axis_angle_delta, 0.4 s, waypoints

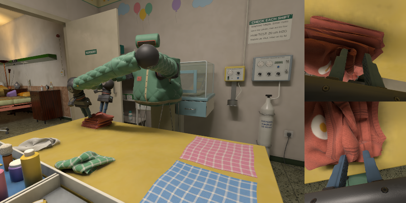R 554 -40 900, 33 6 -94, 18 -98 0, 29. L 677 -23 900, -33 -6 -94, 18 -98 0, 29. Base. Camera 1159 957 1143, -75 -64 -16, -65 76 -2

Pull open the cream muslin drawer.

right position: 0.1 -0.6 1.2; rotation: 0.92 -0.39 0.01 0.2; gripper: 3.9
left position: 0.1 -0.6 1.2; rotation: 0.48 0.66 -0.58 0.1; gripper: 3.8
